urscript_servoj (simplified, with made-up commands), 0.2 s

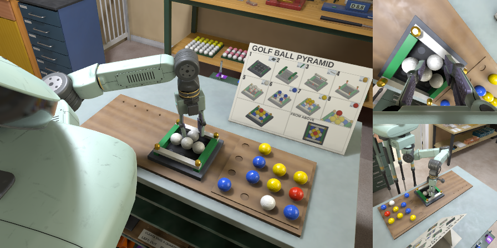R joints -35 102 74 107 74 95 -100, 665 -182 76, 5 -11 -99, 42 -90 12, 44. Torso joints 592. Base. Camera -50 -296 703, 75 14 -64, 22 -98 4
servoj([-0.6193, 1.7876, 1.2845, 1.8725, 1.2981, 1.6526, -1.7514])
rq_move(162)
set_torso([0.592])
set_base([0.000, 0.000, 0.0000])

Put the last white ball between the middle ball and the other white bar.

servoj([-0.6062, 1.8190, 1.2541, 1.8452, 1.2631, 1.6781, -1.7530])
